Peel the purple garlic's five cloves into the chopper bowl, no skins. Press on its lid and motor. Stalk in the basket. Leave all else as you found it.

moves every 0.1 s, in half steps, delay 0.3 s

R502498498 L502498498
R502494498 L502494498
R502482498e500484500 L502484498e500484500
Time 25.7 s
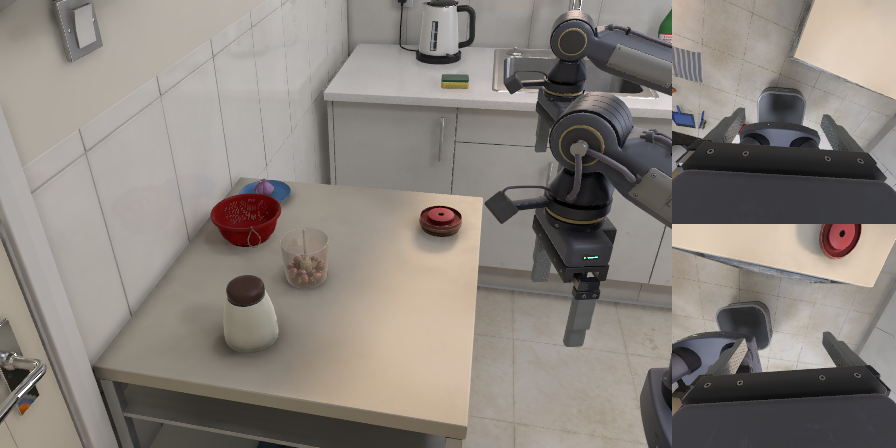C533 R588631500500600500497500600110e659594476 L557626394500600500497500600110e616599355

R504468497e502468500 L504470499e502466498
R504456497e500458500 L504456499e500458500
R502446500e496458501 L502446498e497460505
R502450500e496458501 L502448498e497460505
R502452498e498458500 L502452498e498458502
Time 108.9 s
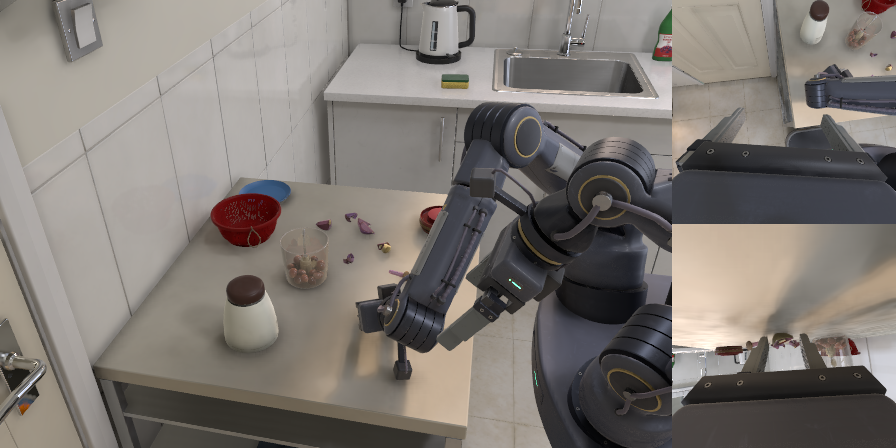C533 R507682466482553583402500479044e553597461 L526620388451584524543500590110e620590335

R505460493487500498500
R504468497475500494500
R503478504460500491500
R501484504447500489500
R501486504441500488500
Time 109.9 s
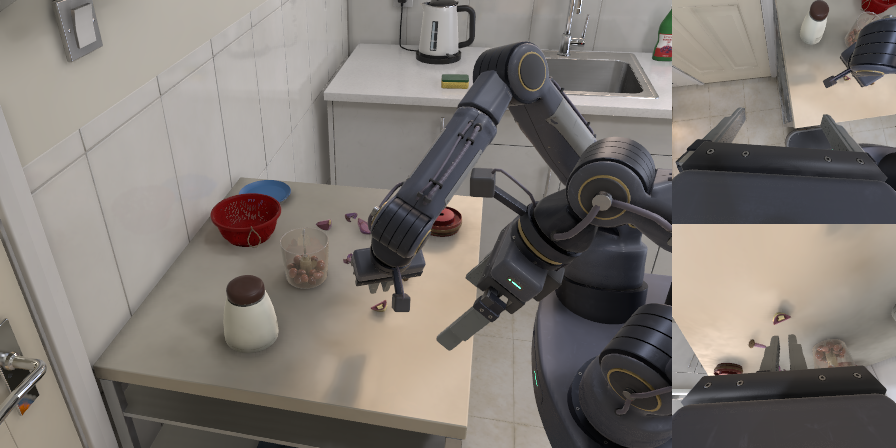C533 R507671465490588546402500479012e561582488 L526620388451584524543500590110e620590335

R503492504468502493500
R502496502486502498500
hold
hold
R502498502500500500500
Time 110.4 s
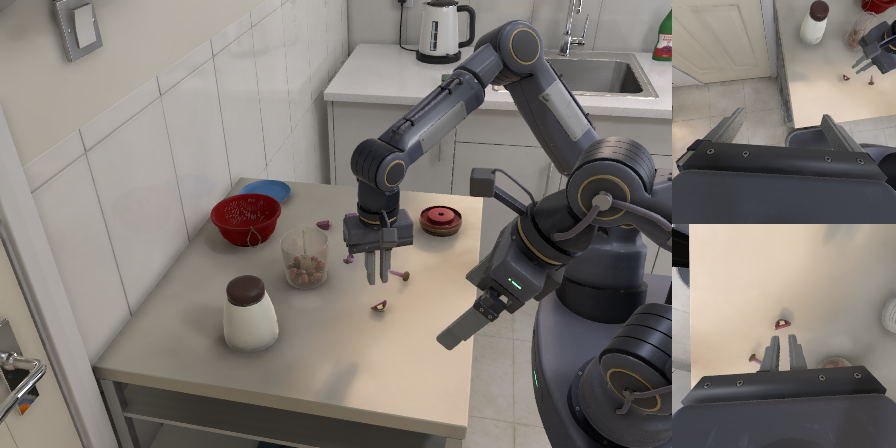C533 R507668466500600502402500479012e565581509 L526620388451584524543500590110e620590335

hold
R502504502500498500500
R503524504500488500500
R501544506500480500500
R501546506500482500500
R503538504500488500500
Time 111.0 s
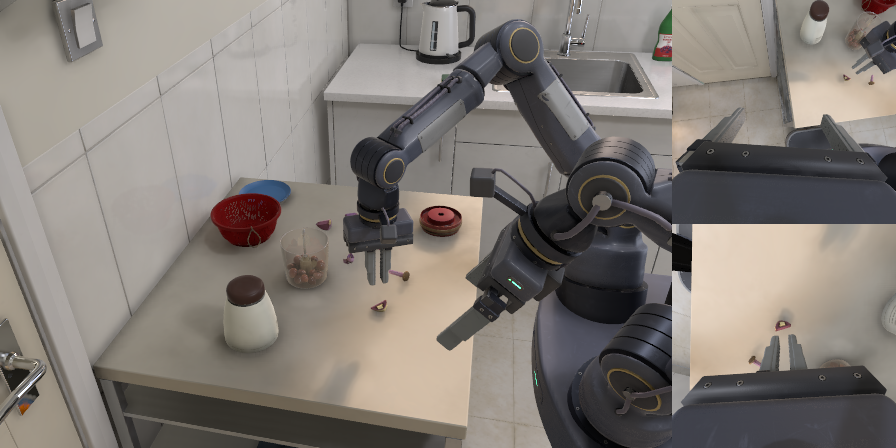C533 R507669466500600500403500478012e565581509 L526620388451584524543500590110e620590335

R505524503
R507514503
R509508503
R509508503
R506508501
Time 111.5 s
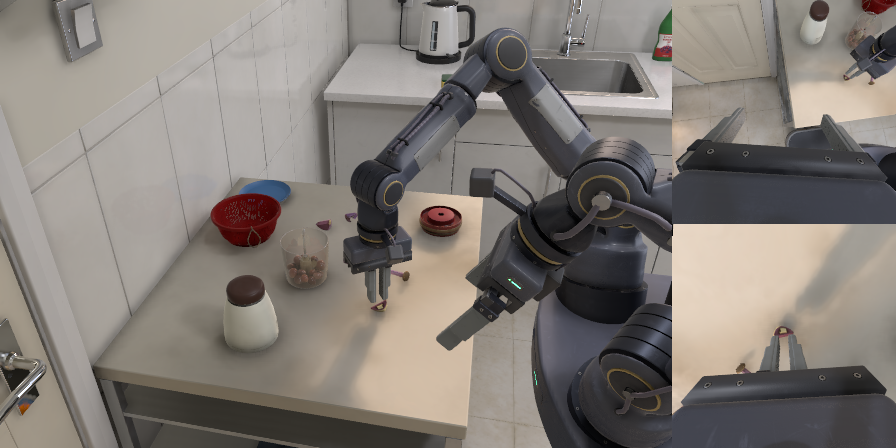C533 R507679467500600500406500466012e561584510 L526620388451584524543500590110e620590335

R504510501
R502512502
R503514504
R503514504
hold
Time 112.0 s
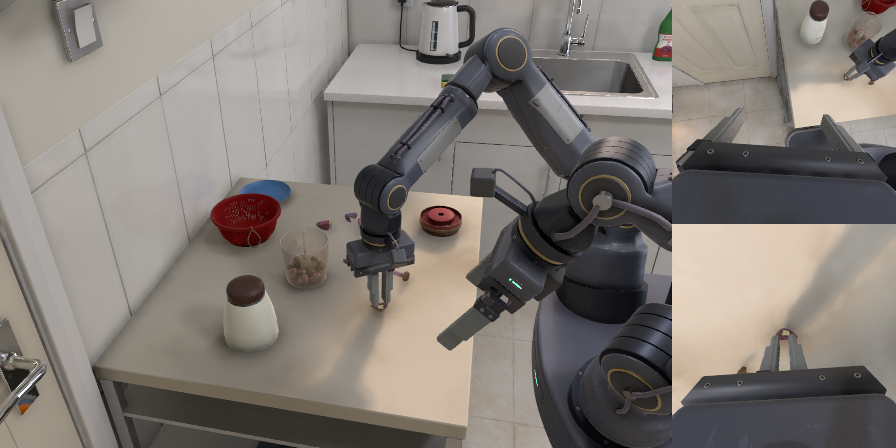C533 R508681467500600500406500466012e561584510 L526620388451584524543500590110e620590335

hold
R503518504
R503520504
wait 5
R503510504
R503500504
R500498512
R496500521
R494502525
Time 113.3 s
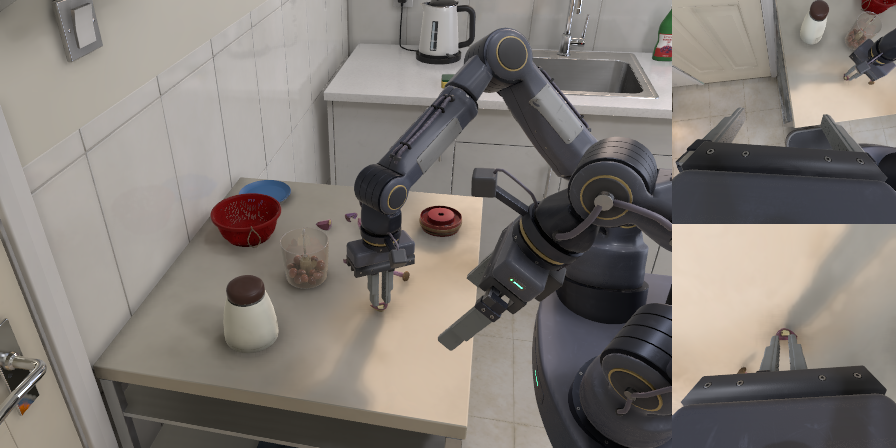C533 R508681467500600500406500466012e561585511 L526620388451584524543500590110e620590335

R494504525
R494506525
R494500523500500500534
R495486517
R499474506
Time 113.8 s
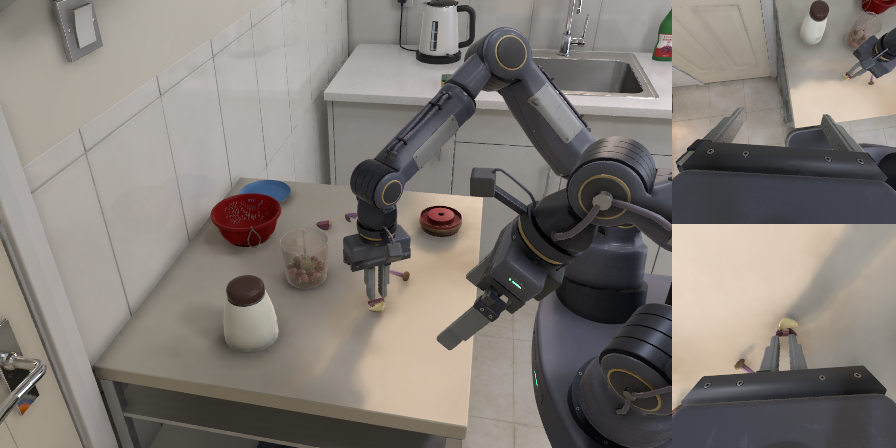C533 R506681471500600500406500466012e561585513 L526619388451584524543500590110e620590335

R509466484
R515466469
R512476474
R506490487
R504498497
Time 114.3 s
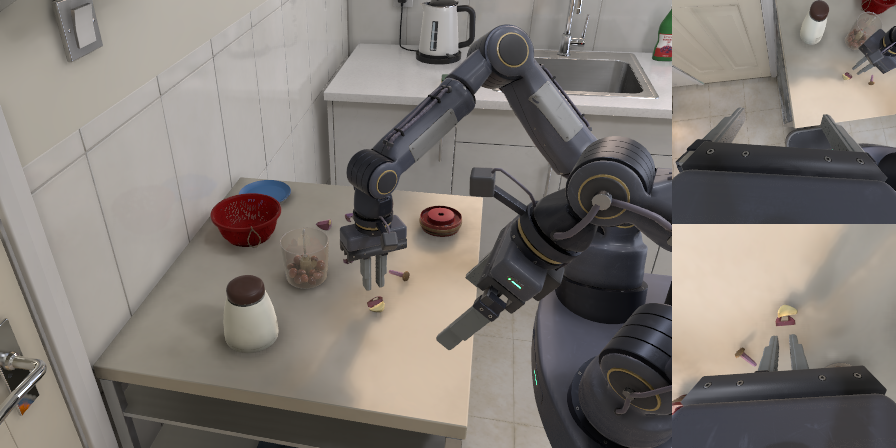C533 R506677473500600500406500466022e563584514 L526619388451584524543500590110e620590335

hold
hold
hold
R499518484500498500497
R497538470500498500496
R498546476500498500500
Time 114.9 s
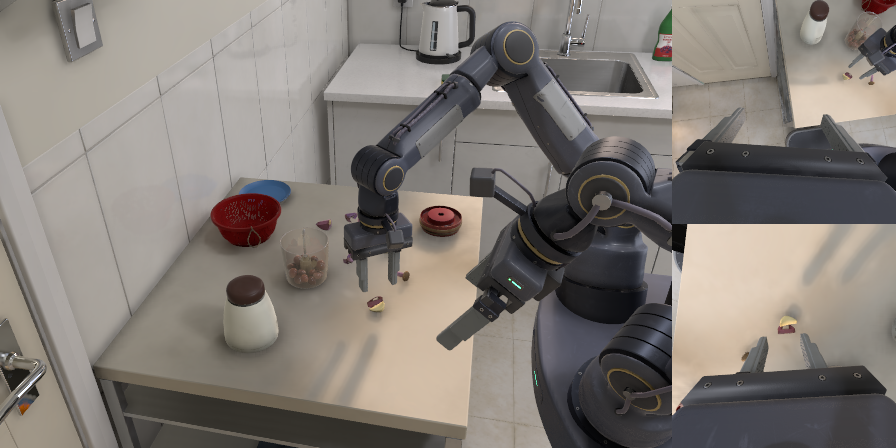C533 R507674470500600500406500466046e564582512 L526620388451584524543500590110e620590335

R501538492
R504522499498500500497
hold
hold
R502498502500500502497
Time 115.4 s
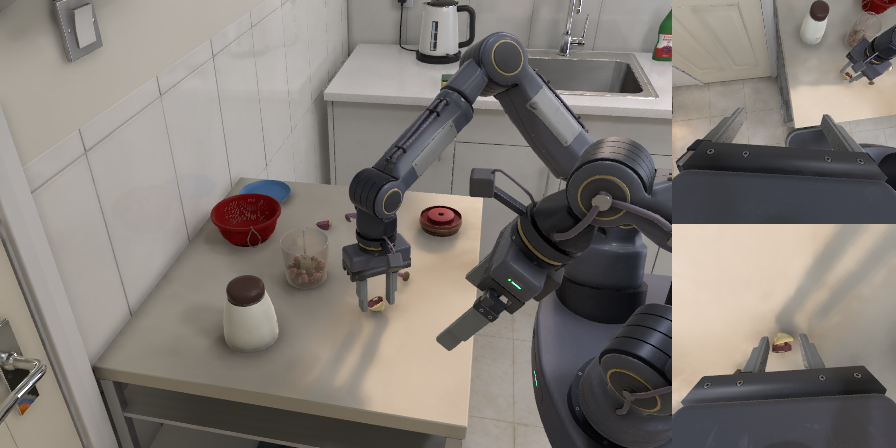C533 R506682465501600500406501465042e559586509 L526620388451584524543500590110e620590335

hold
R502498502500500500497
hold
R502500500500500500497
hold
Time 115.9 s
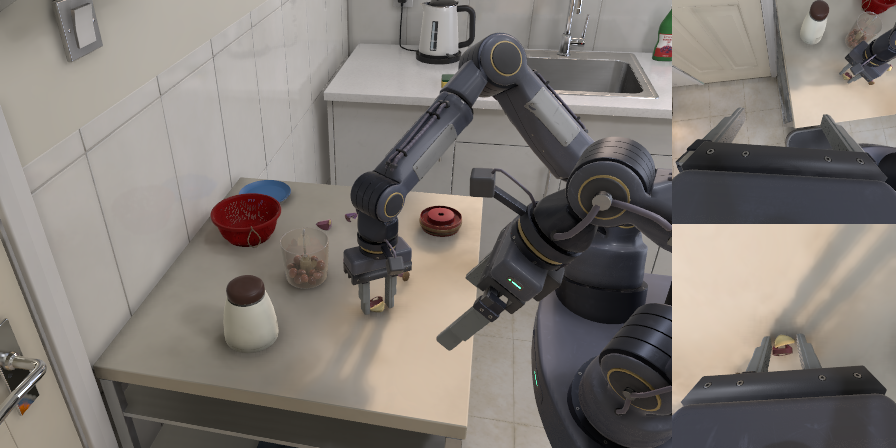C533 R506683465500600500406500465036e559586509 L526620388451584524543500590110e620590335

R502498502500500500497
hold
hold
hold
hold
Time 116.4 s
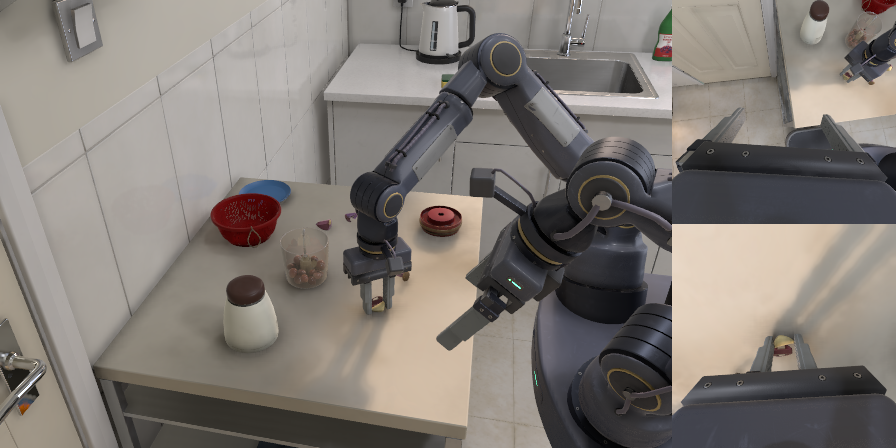C533 R506683465500600500406500465029e559586509 L526620388451584524543500590110e620590335

R502500500500500500496
R502500500500500500509
hold
R502498502
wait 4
R502474502
R500448502
R489430508500502502500
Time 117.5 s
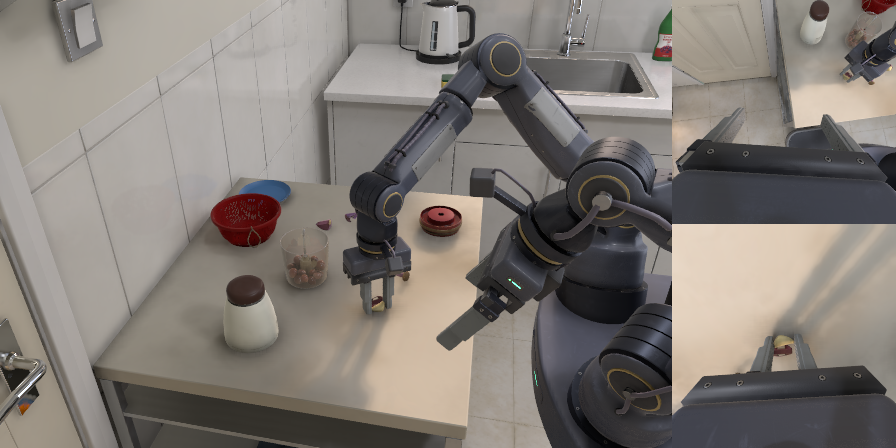C533 R506683465501600500406500465029e558586509 L526620388451584524543500590110e620590335

R476428514500506500500
R463442523500518500500
R454462528500530500500
R445472534500534500500
R441472537500534500500
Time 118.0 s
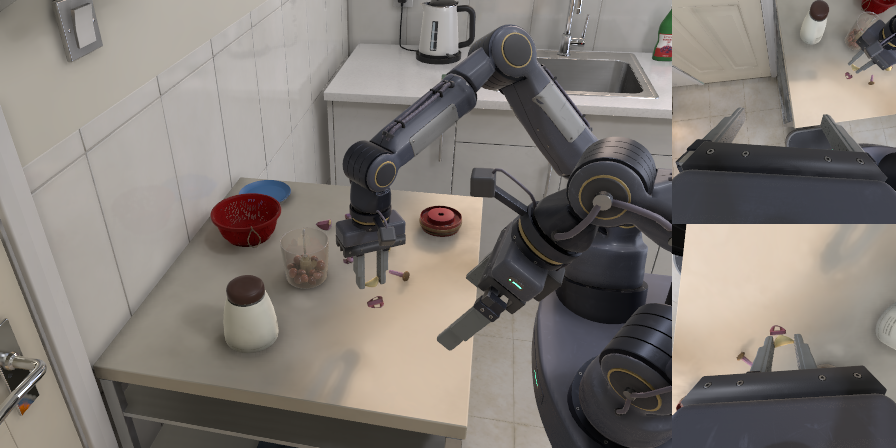C533 R502668467500600500405500469029e562583510 L526620388451584524543500590110e620590335

R438472539500534502500
R438472539500534502500
R436472540500534500500
R439476537500530500500
R447498536500518502500
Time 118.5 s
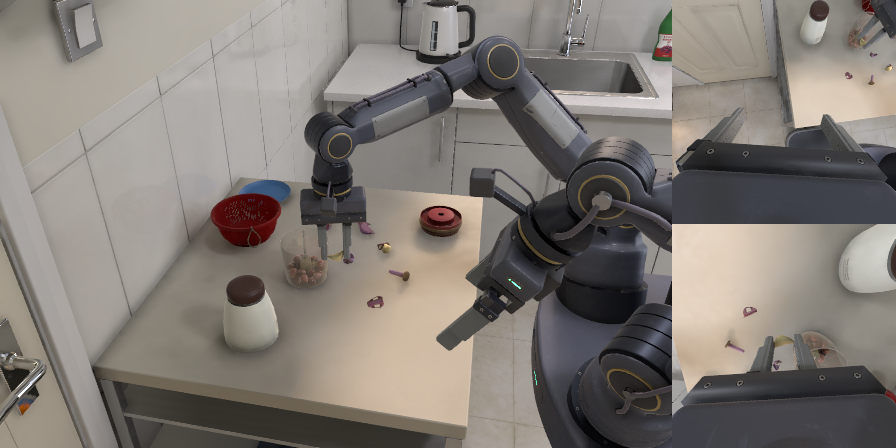C533 R486660477500600500400500501029e558587508 L526620388451584524543500590110e620590335

R463518531500506502500
R477518522
R492508512
hold
hold
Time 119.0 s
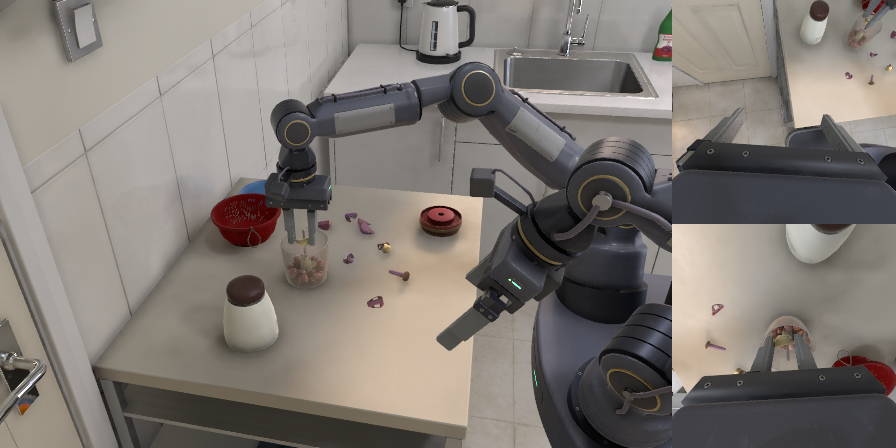C533 R472660486500600499402500518029e548596505 L526620388451584524543500590110e620590335

hold
R500498500500500500512
hold
hold
hold
hold
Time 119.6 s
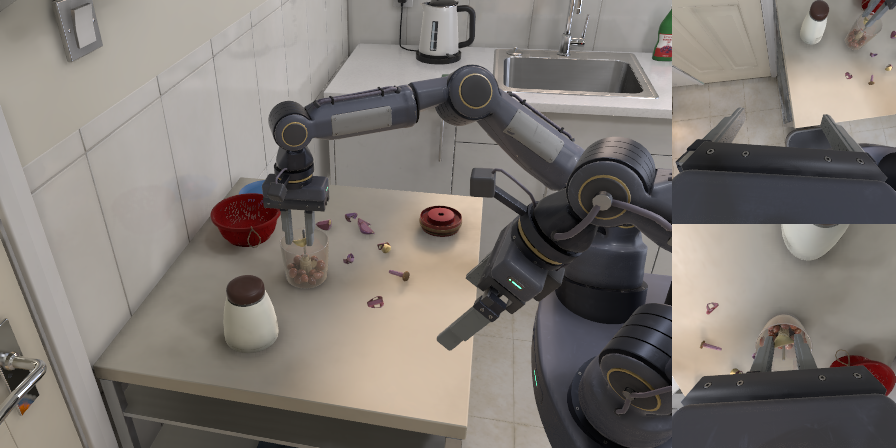C533 R471660486500600500402500518029e547598505 L526620388451584524543500590110e620590335

hold
hold
hold
R513470502500498500492
R527448505500494500500
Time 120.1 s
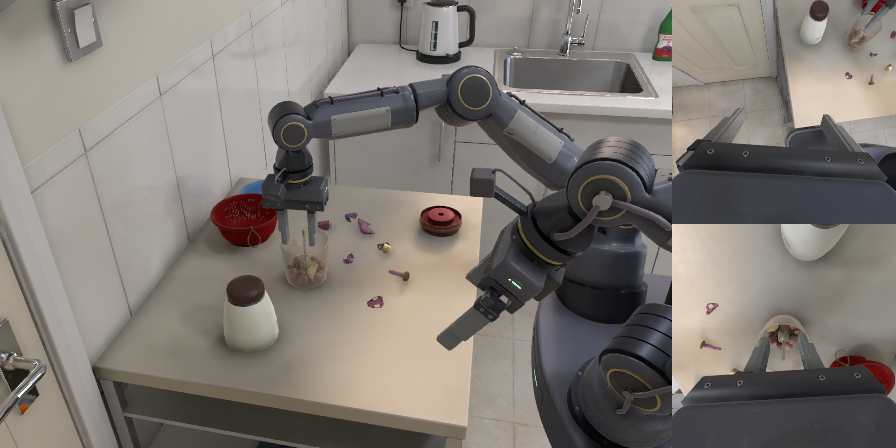C533 R471660486500600500402500518041e547598505 L526620388451584524543500590110e620590335

R555466523500488500500
R580500541500482500500e566448564
R592516551500480500500
R592518551500480500500
R594518551500480500500
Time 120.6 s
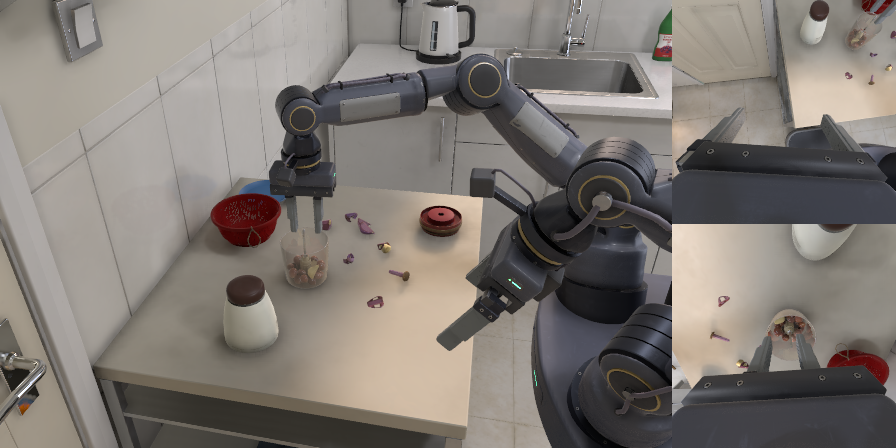C533 R477654488500600500401500514033e553592508 L526620388451584524543500590110e620590335

R589518547500480498500
R585520546500478498500
R572526538500480498500
R556546529500488500500
R536562520500496500500
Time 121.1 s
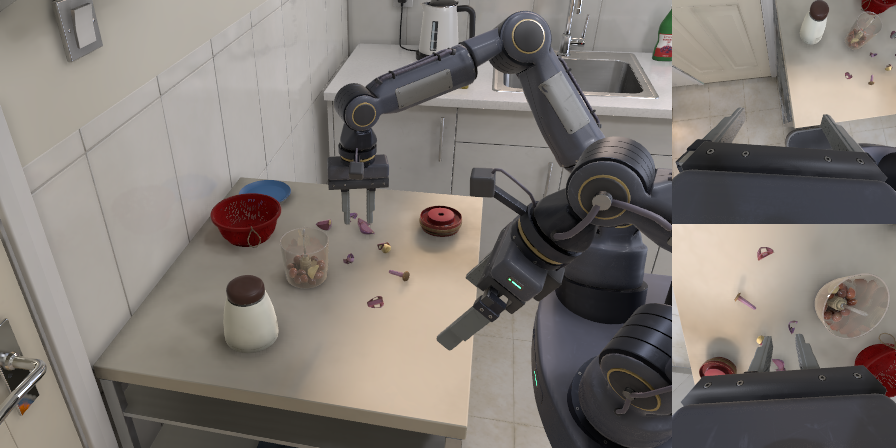C533 R502659502500600500400500494033e574580523 L526620388451584524543500590110e620590335

R520548511
R509522505
R504506501
hold
hold
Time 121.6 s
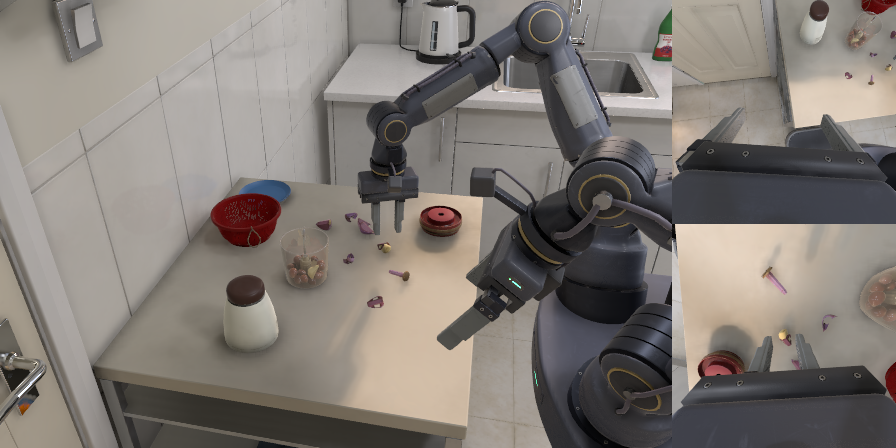C533 R514671509500600500401500485033e582578528 L526620388451584524543500590110e620590335

R504524499500490500497
R506550499500484500496
R504554501
R502540500
R502524500
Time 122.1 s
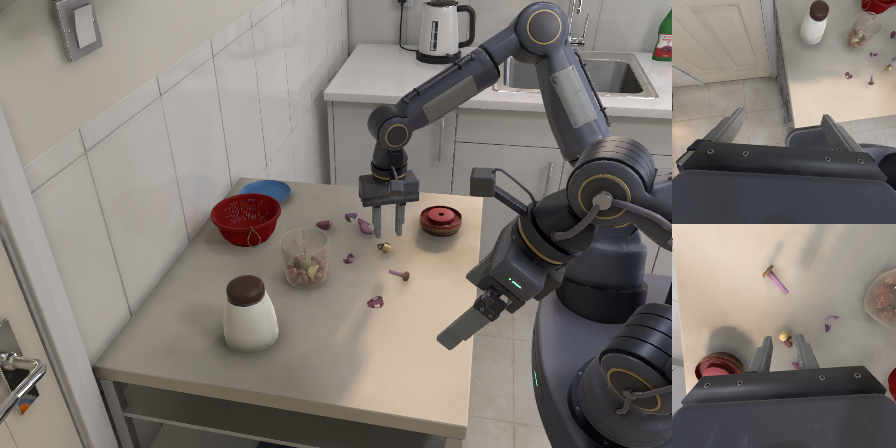C533 R515676509500600500402500480033e580580529 L526620388451584524543500590110e620590335

hold
hold
R502498500498498500497
R502498500
R502498502500500500500
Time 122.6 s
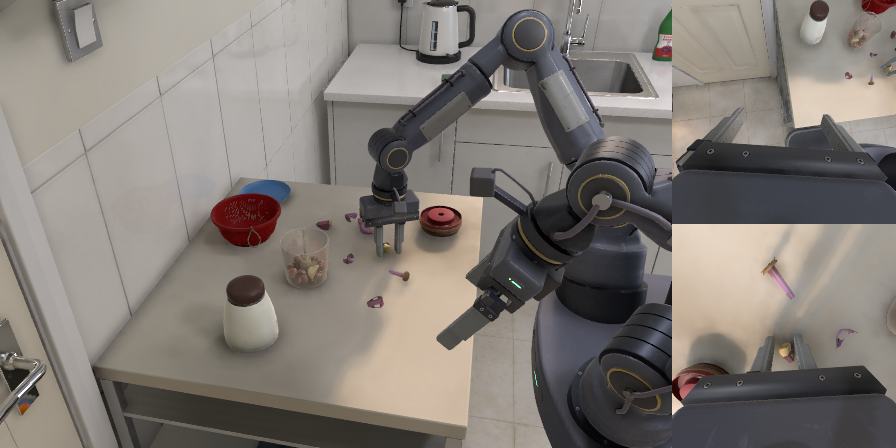C533 R515683509500600500402500478029e577581529 L526620388451584524543500590110e620590335

hold
R502498500
R502498500500500500497
hold
R502500500500500500497
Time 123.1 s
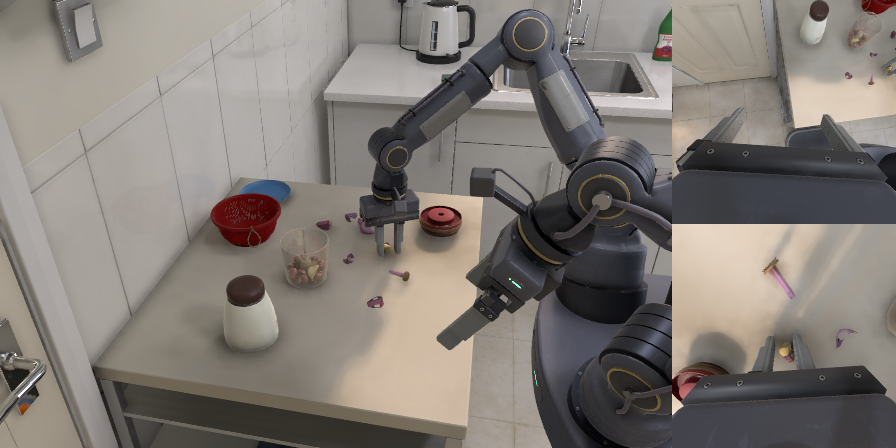C533 R515683509500600500403500477026e577581529 L526620388451584524543500590110e620590335

hold
R502498500500500500497
hold
R502498500500500502497
hold
